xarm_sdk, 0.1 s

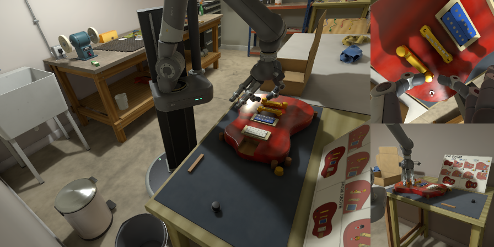R 319 335 930, 0 0 -100, -6 -100 0, 26, tips 0 -27 159, 30 125 157, 0 22 160, -30 125 156. Base. Camera 995 -121 1386, -81 13 -58, 24 96 -11
arm.set_servo_cartesian([318.6, 335.3, 929.7, -180.0, -0.1, -3.7])
arm.set_gripper_position(144)
arm.move_thumb(0.0, -27.4, 158.9)
arm.move_index(30.3, 124.5, 157.2)
arm.move_middle(0.0, 21.7, 159.6)
arm.move_ring(-30.3, 125.1, 156.4)
base.move(0.0, 0.0, 0.0)

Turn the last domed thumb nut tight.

arm.set_servo_cartesian([337.2, 315.5, 929.6, -180.2, -0.1, -3.8])
arm.set_gripper_position(137)
arm.move_thumb(0.0, -24.7, 157.6)
arm.move_index(30.3, 124.5, 157.3)
arm.move_middle(0.0, 23.3, 159.8)
arm.move_ring(-30.3, 125.4, 156.1)
